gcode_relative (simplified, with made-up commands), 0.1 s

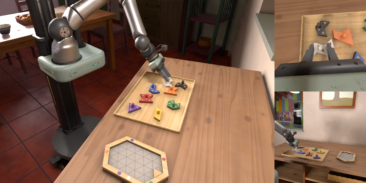R 511 309 44, 60 26 -76, 40 -92 0, 36. Base. Camera 1028 -481 593, -56 60 -57, 73 68 0

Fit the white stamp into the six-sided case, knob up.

G91 G1 X0.4 Y0.9 Z-1.1
